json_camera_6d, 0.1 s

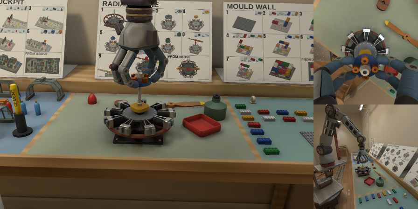R -41 -51 659, -2 91 41, 72 -27 63, 44, tips 18 -31 132, 18 29 130, -18 29 130, -18 -30 130. Base. Camera 355, 2 -92 -40
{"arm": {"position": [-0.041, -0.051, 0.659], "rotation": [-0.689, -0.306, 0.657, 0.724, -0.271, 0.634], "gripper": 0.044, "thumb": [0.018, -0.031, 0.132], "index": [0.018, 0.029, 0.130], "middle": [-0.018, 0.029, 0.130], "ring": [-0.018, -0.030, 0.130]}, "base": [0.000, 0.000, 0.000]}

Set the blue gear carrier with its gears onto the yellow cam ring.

{"arm": {"position": [-0.041, -0.050, 0.660], "rotation": [-0.689, -0.306, 0.657, 0.725, -0.271, 0.634], "gripper": 0.030, "thumb": [0.018, -0.025, 0.130], "index": [0.018, 0.019, 0.127], "middle": [-0.018, 0.018, 0.127], "ring": [-0.018, -0.019, 0.127]}, "base": [0.000, 0.000, 0.000]}
